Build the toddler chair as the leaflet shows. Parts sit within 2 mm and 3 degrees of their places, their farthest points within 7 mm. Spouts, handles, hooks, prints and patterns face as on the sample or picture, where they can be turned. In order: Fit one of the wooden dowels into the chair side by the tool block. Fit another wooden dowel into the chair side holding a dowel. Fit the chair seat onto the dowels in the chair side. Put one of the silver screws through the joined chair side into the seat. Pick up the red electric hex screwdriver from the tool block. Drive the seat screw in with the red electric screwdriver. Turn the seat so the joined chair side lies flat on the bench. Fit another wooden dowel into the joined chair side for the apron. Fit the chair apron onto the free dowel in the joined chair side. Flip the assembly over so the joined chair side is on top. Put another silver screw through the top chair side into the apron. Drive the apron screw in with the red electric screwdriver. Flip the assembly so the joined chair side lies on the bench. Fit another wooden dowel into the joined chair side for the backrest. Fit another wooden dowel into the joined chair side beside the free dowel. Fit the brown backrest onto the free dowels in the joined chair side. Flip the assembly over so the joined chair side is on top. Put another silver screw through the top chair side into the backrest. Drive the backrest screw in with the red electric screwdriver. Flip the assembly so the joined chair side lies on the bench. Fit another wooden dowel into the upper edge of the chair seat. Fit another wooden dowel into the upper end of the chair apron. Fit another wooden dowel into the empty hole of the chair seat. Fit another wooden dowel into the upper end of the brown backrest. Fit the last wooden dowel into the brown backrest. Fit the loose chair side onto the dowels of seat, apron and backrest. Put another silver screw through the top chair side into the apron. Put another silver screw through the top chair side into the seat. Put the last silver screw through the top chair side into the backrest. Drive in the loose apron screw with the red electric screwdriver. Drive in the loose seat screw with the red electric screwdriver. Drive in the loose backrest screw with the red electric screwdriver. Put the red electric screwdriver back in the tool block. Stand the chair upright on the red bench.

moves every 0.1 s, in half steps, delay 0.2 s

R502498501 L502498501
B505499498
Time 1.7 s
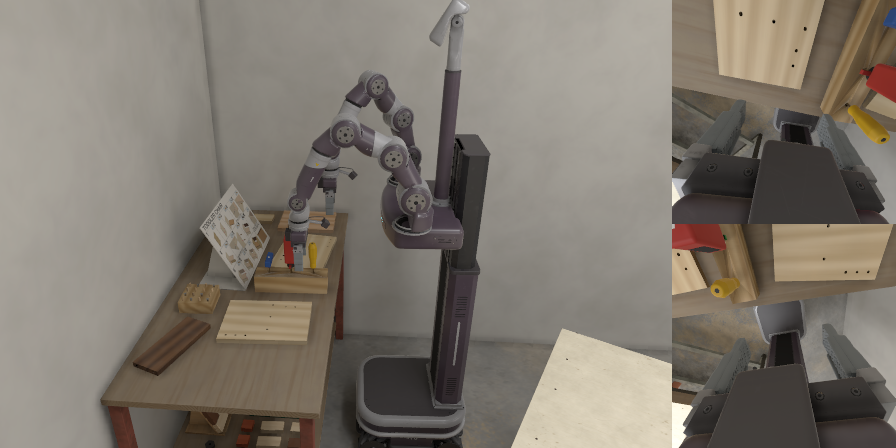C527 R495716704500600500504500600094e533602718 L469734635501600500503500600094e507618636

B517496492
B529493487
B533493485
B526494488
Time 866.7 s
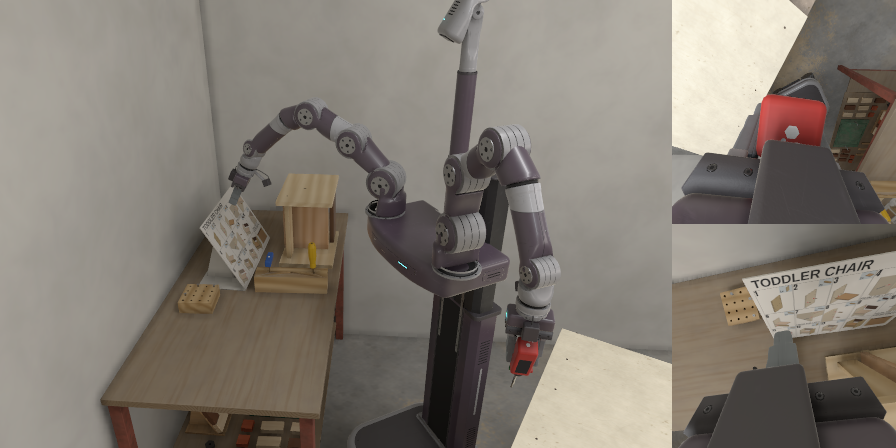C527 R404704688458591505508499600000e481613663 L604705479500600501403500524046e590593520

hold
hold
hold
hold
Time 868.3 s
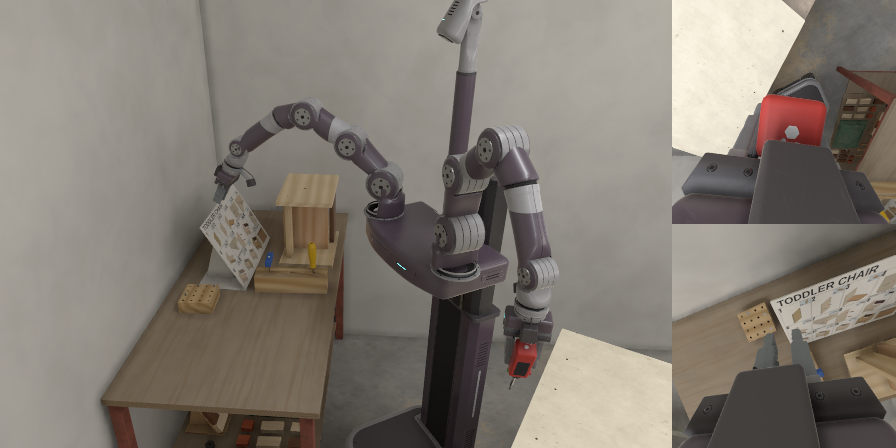C527 R394695675456589515530499595021e477610650 L603705478500600500403500524046e588593518

R481592478499514504500
R489606488499510504500
R494612491501508503500
R497614493
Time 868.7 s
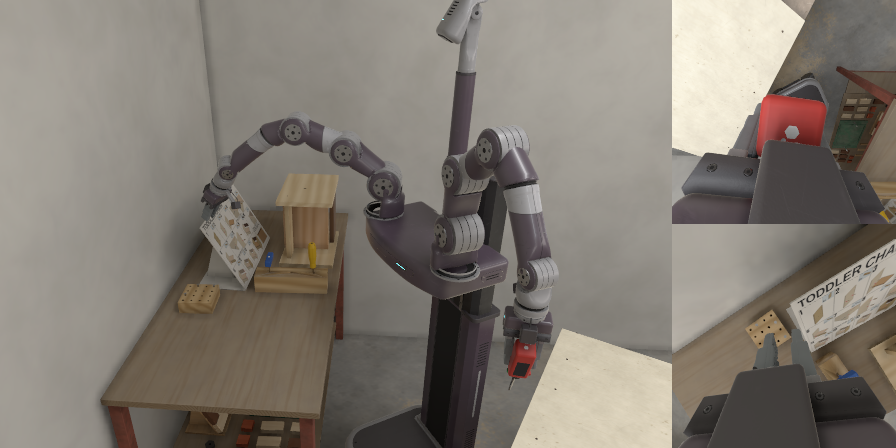C527 R387710666457587523546499589021e469621644 L603705478500600501403500524046e588593518

R499614497499504502500
R501614498
R503612502
R503602502
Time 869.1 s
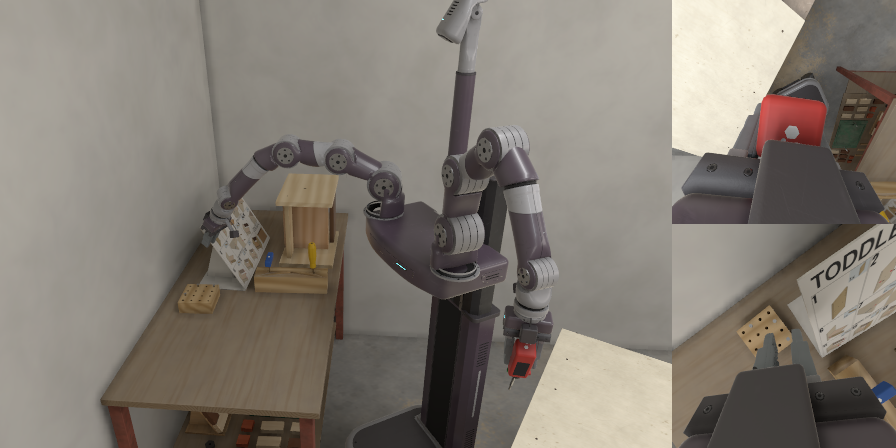C527 R385734664457587525550500586021e462640643 L603705478500600500403500524046e588593518

R505588503
R502562504
R502538504
R503516502
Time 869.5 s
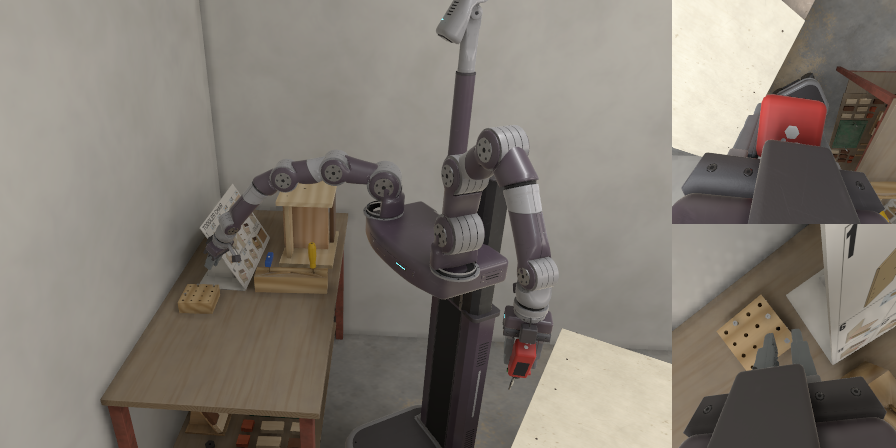C527 R385757663457587525550500586021e460659643 L603705478500600500403500524046e588593518

hold
hold
hold
hold
